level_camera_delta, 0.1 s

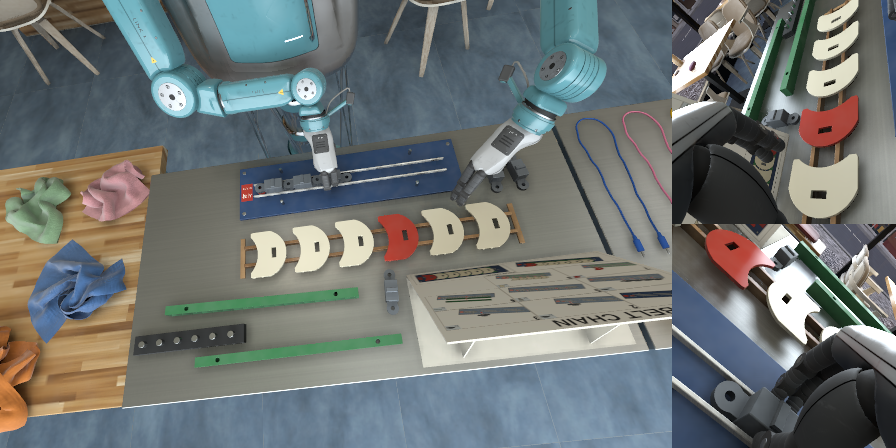R -80 703 410, 1 100 -1, 9 -1 -100, 23, tips 15 27 124, 21 64 125, 4 65 125. L 223 588 321, 0 100 0, 72 1 70, 96, tips 15 11 124, 21 -104 125, 4 -104 125. Base. Camera 736, -9 93 37, 100 10 0

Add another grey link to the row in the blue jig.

R500501500500500500501t500499500i500501500m500501500 L472518468500484499485t500491501i500508501m500509500
